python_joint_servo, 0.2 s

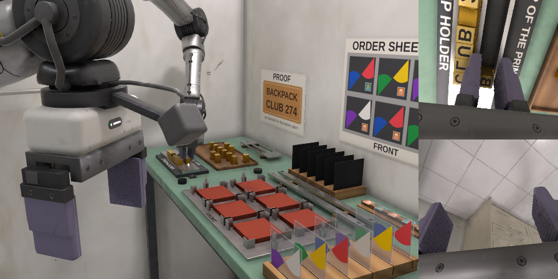R joints 5 47 4 105 50 -108 9, 410 -485 1169, 0 0 -100, 0 -100 0, 94. L joints 7 71 -84 110 30 -59 20, 88 445 931, -23 25 -94, 73 68 0, 19. Torso joints 649. Base. Camera 626 -766 1326, -34 91 -25, 94 35 -2
right.servo_j([0.094, 0.824, 0.069, 1.837, 0.866, -1.893, 0.156])
right.gripper.move(0.094)
left.servo_j([0.125, 1.247, -1.469, 1.920, 0.515, -1.027, 0.342])
left.gripper.move(0.019)
torso.move(0.649)
base.move(0.000, 0.000, 0.000)

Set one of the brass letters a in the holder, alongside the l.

left.servo_j([0.128, 1.285, -1.464, 1.972, 0.521, -1.044, 0.345])
left.gripper.move(0.031)
